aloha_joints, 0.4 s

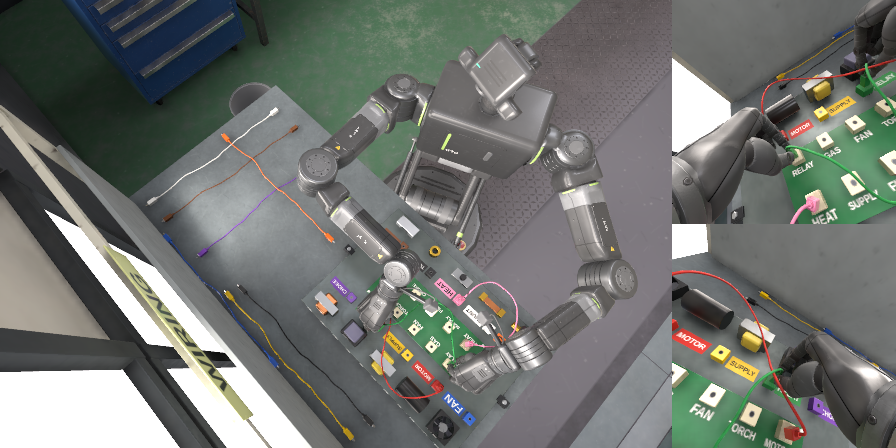R joints 106 23 -99 92 58 -77 100, 617 -58 76, 7 16 -99, 93 -37 0, 0, tips 15 38 125, 16 55 126, 6 44 73, -10 40 65, -21 39 59. L joints 84 37 -63 80 75 -67 15, 641 152 84, -8 -16 -98, -90 44 0, 0, tips 15 -37 125, 16 -55 126, 7 -43 74, -10 -40 66, -21 -40 59. Torso joints 192. Base. Camera 754 -116 1169, -30 -14 -94, -38 92 -1
[1.462, 0.652, -1.099, 1.404, 1.315, -1.166, 0.270, 0.00, 0.015, -0.037, 0.125, 0.016, -0.055, 0.126, 0.007, -0.043, 0.074, -0.010, -0.040, 0.066, -0.021, -0.040, 0.059, 1.846, 0.408, -1.727, 1.604, 1.007, -1.341, 1.742, 0.00, 0.015, 0.038, 0.125, 0.016, 0.055, 0.126, 0.006, 0.044, 0.073, -0.010, 0.040, 0.065, -0.021, 0.039, 0.059, 0.192, 0.000, 0.000, 0.000]

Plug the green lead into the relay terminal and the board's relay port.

[1.463, 0.651, -1.100, 1.401, 1.315, -1.169, 0.270, 0.00, 0.016, -0.050, 0.120, 0.018, -0.040, 0.121, 0.007, -0.043, 0.069, -0.010, -0.040, 0.061, -0.020, -0.040, 0.056, 1.844, 0.407, -1.727, 1.602, 1.008, -1.340, 1.741, 0.00, 0.016, 0.051, 0.121, 0.019, 0.041, 0.121, 0.006, 0.044, 0.069, -0.010, 0.040, 0.060, -0.021, 0.039, 0.055, 0.192, 0.000, 0.000, 0.000]
